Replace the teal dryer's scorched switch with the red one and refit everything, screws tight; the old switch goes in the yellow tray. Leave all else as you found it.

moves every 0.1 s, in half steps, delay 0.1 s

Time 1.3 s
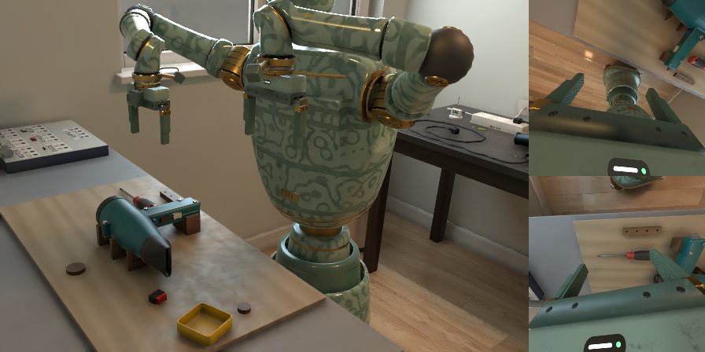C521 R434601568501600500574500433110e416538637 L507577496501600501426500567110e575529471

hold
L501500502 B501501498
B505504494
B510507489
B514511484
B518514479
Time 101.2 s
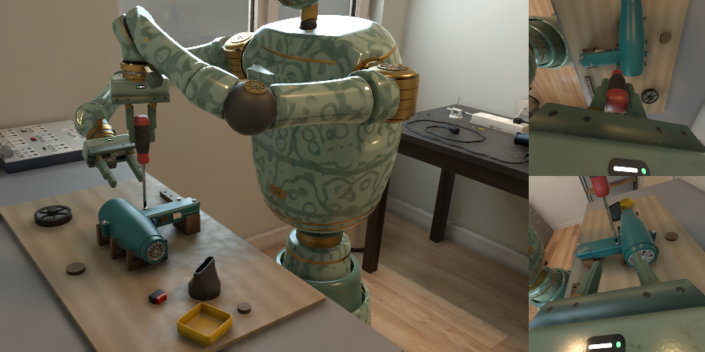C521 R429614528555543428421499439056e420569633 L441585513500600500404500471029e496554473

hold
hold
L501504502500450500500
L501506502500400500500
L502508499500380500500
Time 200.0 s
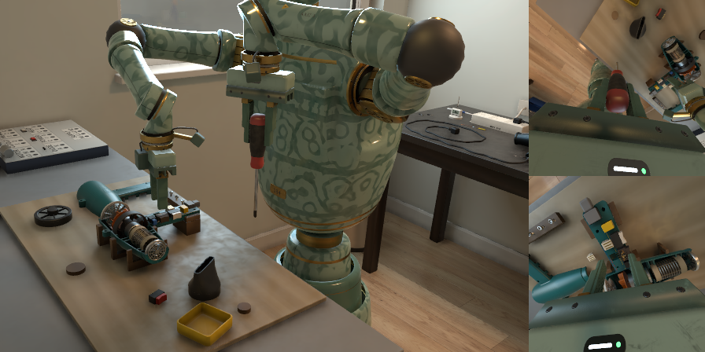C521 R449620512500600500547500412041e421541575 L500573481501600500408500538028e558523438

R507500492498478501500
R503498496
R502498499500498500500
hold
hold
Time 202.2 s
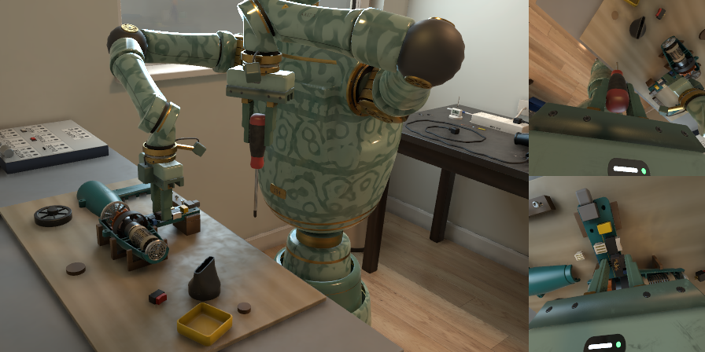C521 R450625510500600500561500421029e422544571 L500573481501600501408500538028e558523438

R503472501
R501490502
hold
hold
hold
R501476502
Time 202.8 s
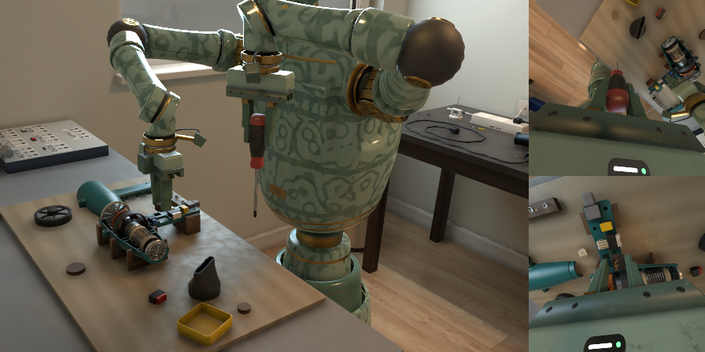C521 R450621510500600500561500421029e422541572 L500573481501600501408500538028e558523438

R501454502
R501454502
R500470500
R500486500
hold
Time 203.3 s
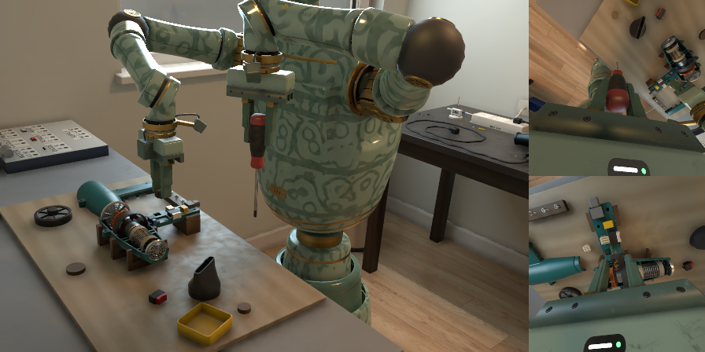C521 R450612510500600500561500421029e422536573 L501573481501600500408500538028e558523438

hold
B500500501
B500503510
B501509526
R503498498 B502514544
B502517556
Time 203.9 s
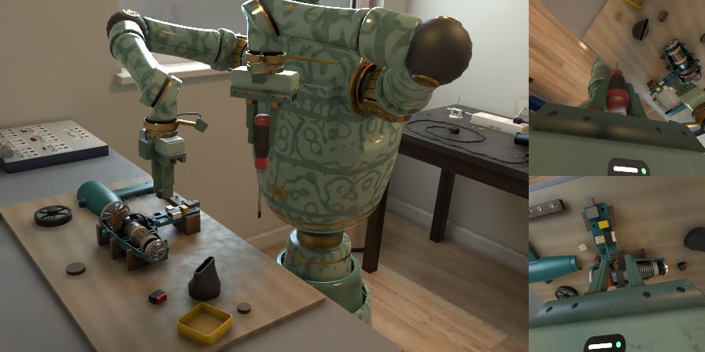C521 R453612506500600500564499423029e423536568 L504573479501600500406501535028e564523437

B501519561
B501519559
B502516550
B502512536
B501506519
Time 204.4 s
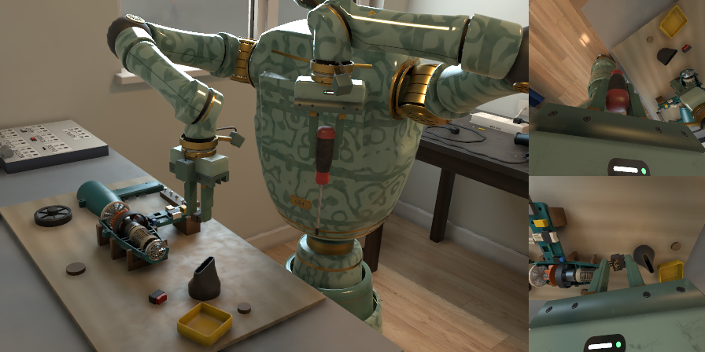C521 R475612480500600500579500438029e432536535 L531573464500600501401500515028e597523436

hold
hold
hold
hold
hold
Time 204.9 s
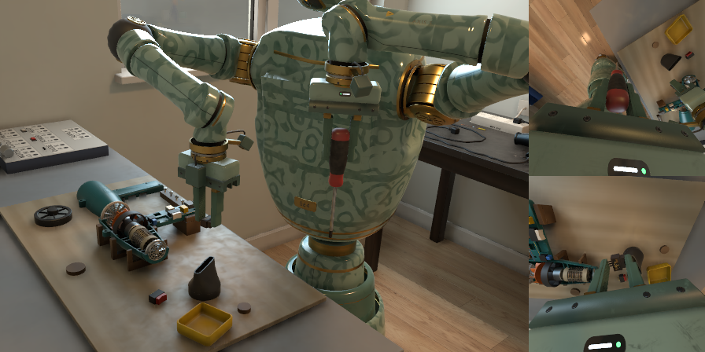C521 R478612477500600500581500441029e434536530 L534573463501600501401500512028e602523437

hold
hold
hold
R502498476498496501500
R503498448495492503500
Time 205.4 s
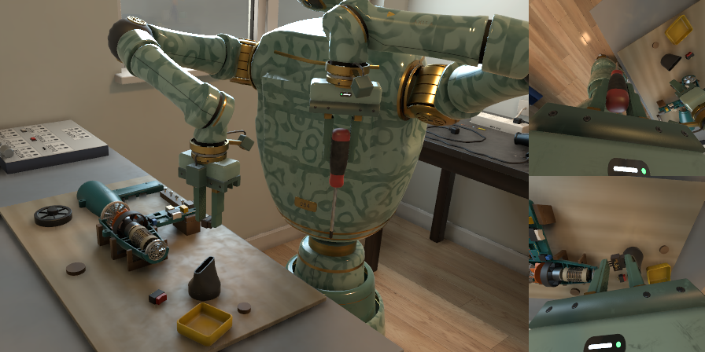C521 R478612476500600500581500441029e434536530 L534573463500600501401500512028e602523437

R506500421490486506500
R506500405486482508500
R507500395484478509500
R506504393483476507500
R507518398483476507500
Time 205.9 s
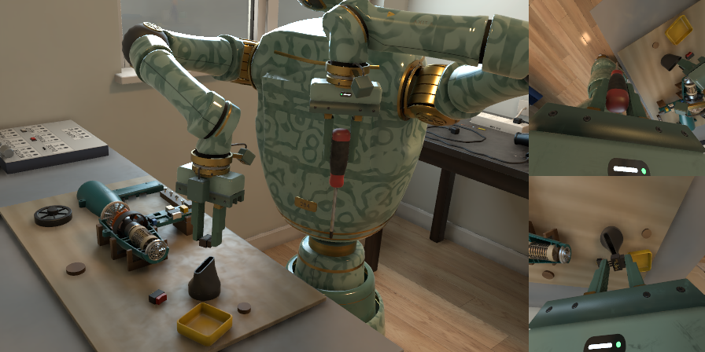C521 R479612455496600491588500452029e445538519 L534573463500600501401500512028e602523437

R504534406485480506500
R503546432490486506500
R502550460493492504500
R503540480
R501528490
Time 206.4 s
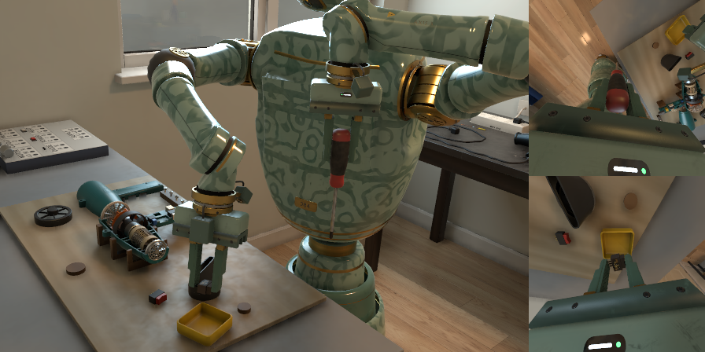C521 R480622434493598481594500466029e458548509 L534573462500600501401500512028e602523437

R500514496
R500504500
hold
hold
hold
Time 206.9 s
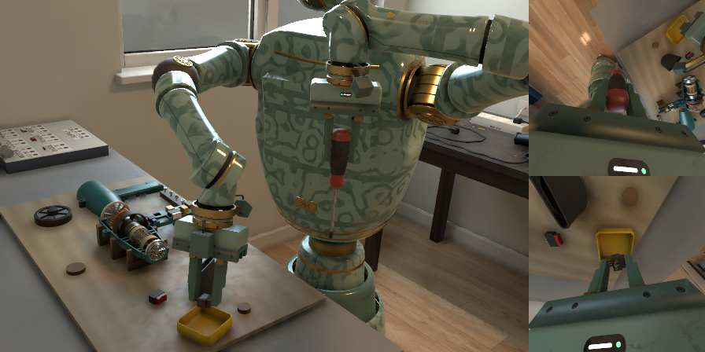C521 R480626433493598480594500467029e459551508 L534573463500600501401500512028e602523437

R502518503
R501536506500498500500
R501544506
R500540504
R502530503
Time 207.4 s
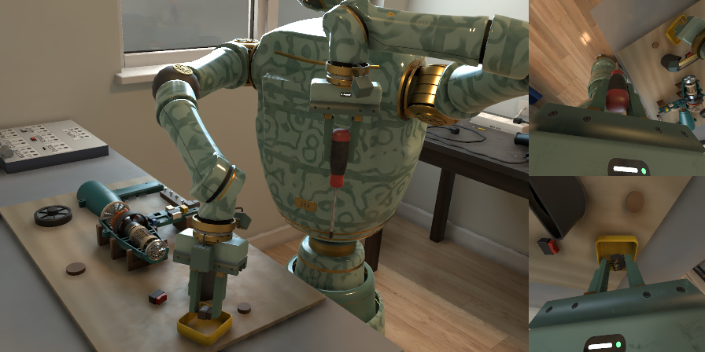C521 R481633434493598480595500468029e459555508 L534573463500600501401500512028e602523437

R501518502
R501508502
R499502503500500500510
R499500503500500500505
R500498500
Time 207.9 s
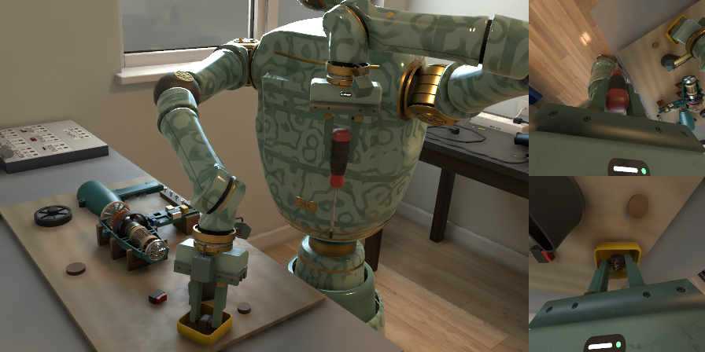C521 R481637434493598480595500467029e460558508 L534573463500600501401500512028e602523437

hold
hold
hold
hold
hold
R501474502
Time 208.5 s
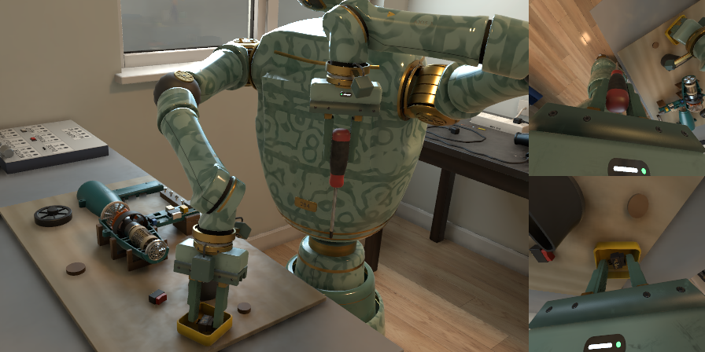C521 R481637434493598480595500468034e460558508 L534573463500600501401500512028e602523437

R499450503500500500508
R497440504
R497436506
R481422515503506498500
R463416532507512496500
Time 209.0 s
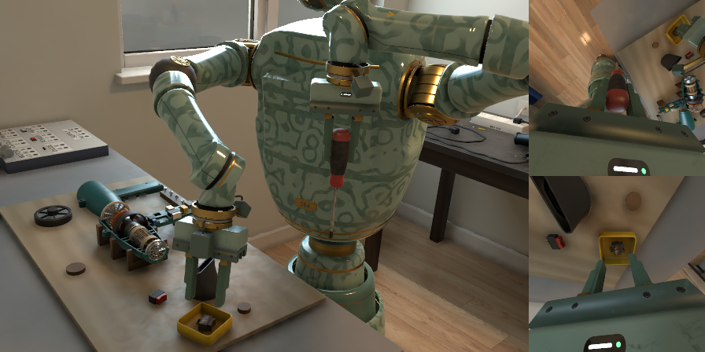C521 R480625434493598480595500468042e457550509 L534573463500600501401500512028e602523437

R440440552514522492500
R424476566521530488500
R423522564522530490500
R435558555518524492500
R456570536512516493500
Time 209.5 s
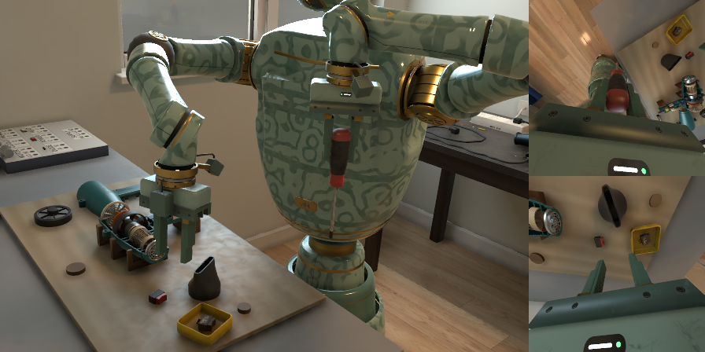C521 R464615447497600494586499449042e445542518 L534573463500600501401500512028e602523437

R475564521505508497500
R488550511
R492534507
R497516502
hold
